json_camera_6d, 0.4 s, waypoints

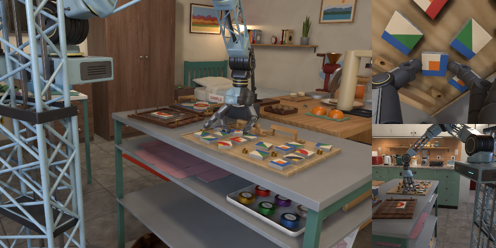R 211 20 1268, -2 97 26, -98 -7 20, 47, tips 0 -35 176, 30 125 157, 0 35 178, -30 124 157. Camera 373, 3 -97 -26
{"arm": {"position": [0.211, 0.020, 1.268], "rotation": [-0.210, 0.249, -0.946, -0.978, -0.073, 0.198], "gripper": 0.047, "thumb": [0.000, -0.035, 0.176], "index": [0.030, 0.125, 0.157], "middle": [0.000, 0.035, 0.178], "ring": [-0.030, 0.124, 0.157]}}

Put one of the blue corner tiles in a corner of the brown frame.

{"arm": {"position": [0.212, 0.006, 1.264], "rotation": [-0.210, 0.249, -0.946, -0.978, -0.070, 0.198], "gripper": 0.031, "thumb": [0.000, -0.027, 0.174], "index": [0.030, 0.115, 0.165], "middle": [0.000, 0.022, 0.175], "ring": [-0.030, 0.114, 0.166]}}
